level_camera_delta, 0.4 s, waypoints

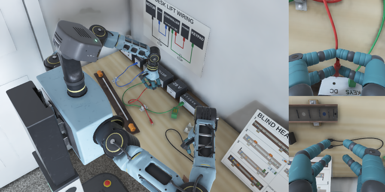R 203 948 603, 0 100 0, -60 0 80, 23, tips 19 -20 131, 19 20 131, -19 20 131, -19 -20 131. L 28 1107 1129, -9 99 -8, -67 -1 74, 0, tips 19 4 108, 19 -7 108, -19 -10 106, -19 11 107. Base. Camera 1142, 0 72 69, 100 0 0

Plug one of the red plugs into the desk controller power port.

R500500499500500500499t500501500i500500500m500501500r500499500 L503508501501502499501t500491492i500515487m500513490r500486489 B500500500
